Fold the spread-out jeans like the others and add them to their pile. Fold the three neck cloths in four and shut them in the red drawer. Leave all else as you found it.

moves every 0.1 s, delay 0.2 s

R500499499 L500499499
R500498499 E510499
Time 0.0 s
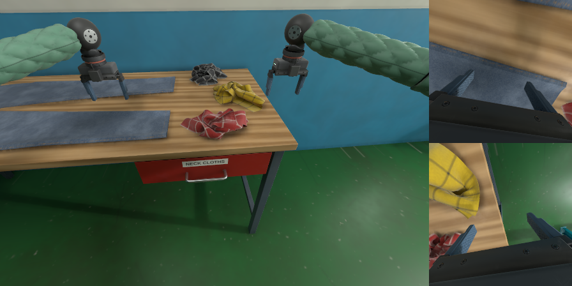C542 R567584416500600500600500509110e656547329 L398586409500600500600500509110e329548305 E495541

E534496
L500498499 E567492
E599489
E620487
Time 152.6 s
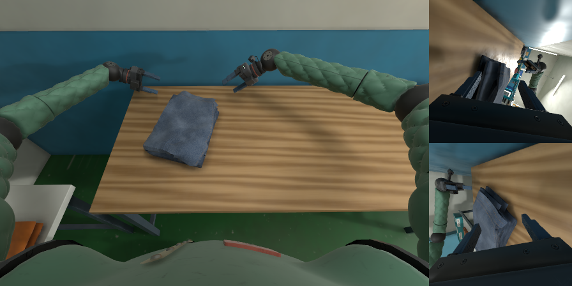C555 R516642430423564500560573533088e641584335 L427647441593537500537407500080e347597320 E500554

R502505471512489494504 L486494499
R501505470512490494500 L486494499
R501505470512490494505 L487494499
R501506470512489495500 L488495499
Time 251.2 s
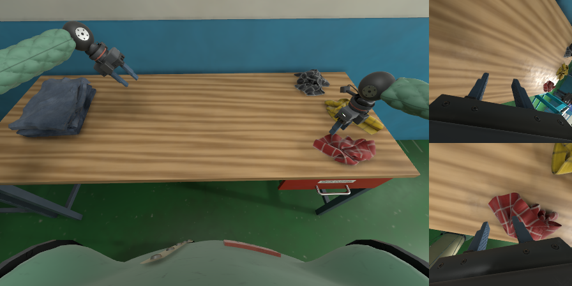C555 R625646366499600500590501543050e691563261 L411621414550587504586450508050e322573300 E500554

hold
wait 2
R498498499
hold
hold
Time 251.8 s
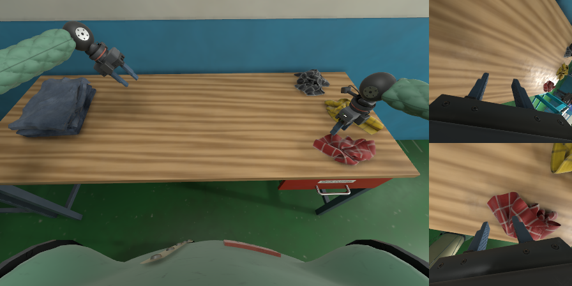C555 R625646366499600500590500543050e691562260 L411621414550587504586450508050e323573300 E500554

hold
R498501499500496500500
R498503499500492500497
R498506500500487499500
R497508500500483499500
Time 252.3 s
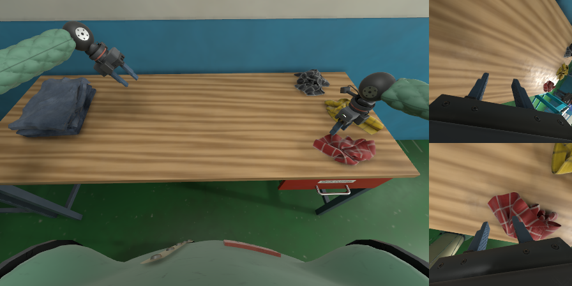C555 R625646366499600500589500545050e691563261 L411621414550586504586450508050e323573300 E500554

R497510500500482500500
R497510500500482500500
R497510500500482500500e497505511
R497509500500482500496e497504511
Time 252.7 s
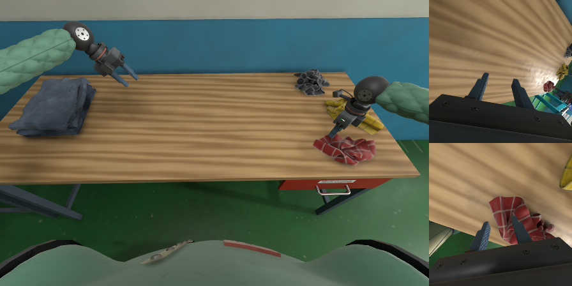C555 R624650366500600500577500564047e690564263 L411621414550587504586450508050e323573300 E500554

R497509500501483500500e497504510
R496510500501483500500
R497510500500482500500
R497511500500482500497
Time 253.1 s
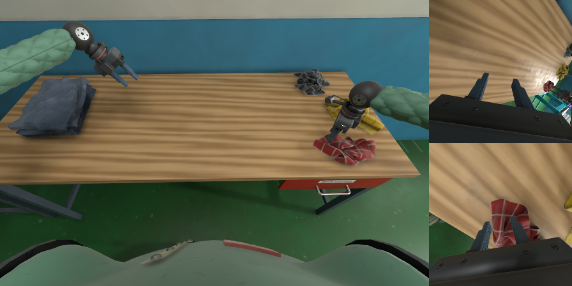C555 R623655367500600500556500583043e690565265 L411621414550587504586450508050e323573300 E500554

R497511500500482500500
R497511499500482500500
R497512499500482500500
R497513500501482500497
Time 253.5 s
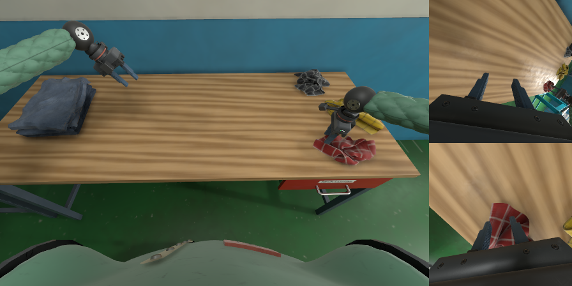C555 R622660367500600500531500595040e689567267 L411621414550587504586450508050e323573300 E500554

R497512500501483500500
R497512500500484500500
R498512499500489500500
R499511499500495500500
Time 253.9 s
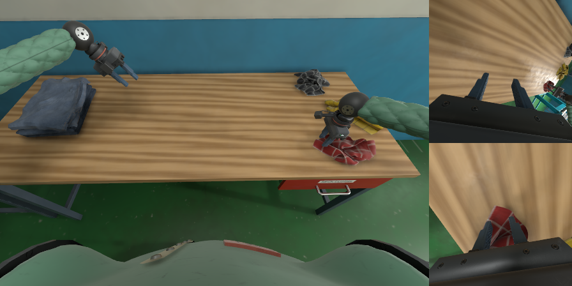C555 R620666368500600500504500600037e688569268 L411621414550586504586450508050e323573300 E500554

R500509499
R500505500
R500502499
hold
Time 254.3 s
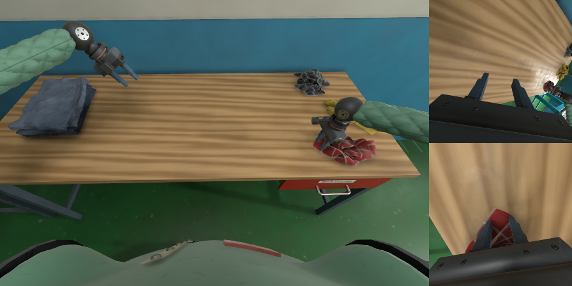C555 R620672367500600500493500600037e688571270 L411621414550586504586450508050e323573300 E500554

hold
hold
R499499500
R499501500
R500502499
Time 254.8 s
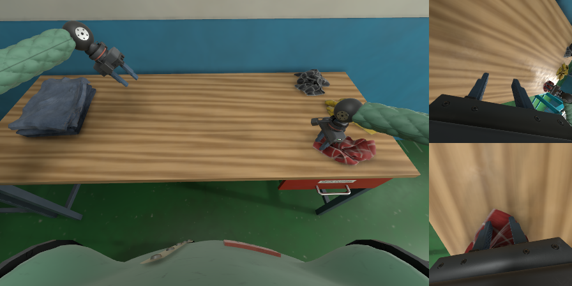C555 R620673367500600500494500600037e687572270 L411621414550586504586450508050e323573300 E500554

R500502499
hold
R500500498500500500494
hold
hold
